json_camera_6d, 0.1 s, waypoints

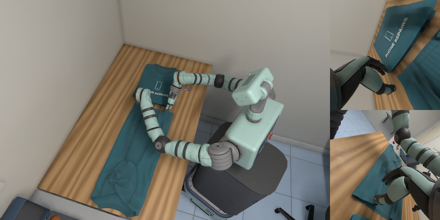R 29 -17 1416, -20 54 82, -40 72 -57, 40, tips 13 13 104, 18 65 105, 3 66 106. L -166 -66 1437, -42 49 76, -16 79 -59, 39, tips 13 -14 105, 18 -65 105, 3 -65 105. Base. Camera 2061, 5 -55 -83
{"right": {"position": [0.029, -0.017, 1.416], "rotation": [0.897, 0.437, -0.072, -0.396, 0.719, -0.571], "gripper": 0.040, "thumb": [0.013, 0.013, 0.104], "index": [0.018, 0.065, 0.105], "middle": [0.003, 0.066, 0.106]}, "left": {"position": [-0.166, -0.066, 1.437], "rotation": [0.892, 0.375, 0.252, -0.163, 0.788, -0.594], "gripper": 0.039, "thumb": [0.013, -0.014, 0.105], "index": [0.018, -0.065, 0.105], "middle": [0.003, -0.065, 0.105]}, "base": [0.000, 0.000, 0.000]}

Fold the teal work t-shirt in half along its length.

{"right": {"position": [0.028, -0.001, 1.445], "rotation": [0.893, 0.442, -0.078, -0.405, 0.719, -0.565], "gripper": 0.039, "thumb": [0.013, 0.013, 0.104], "index": [0.018, 0.064, 0.105], "middle": [0.003, 0.066, 0.106]}, "left": {"position": [-0.168, -0.053, 1.467], "rotation": [0.891, 0.376, 0.254, -0.163, 0.789, -0.593], "gripper": 0.039, "thumb": [0.013, -0.013, 0.105], "index": [0.018, -0.064, 0.105], "middle": [0.003, -0.064, 0.105]}, "base": [0.001, -0.001, -0.001]}
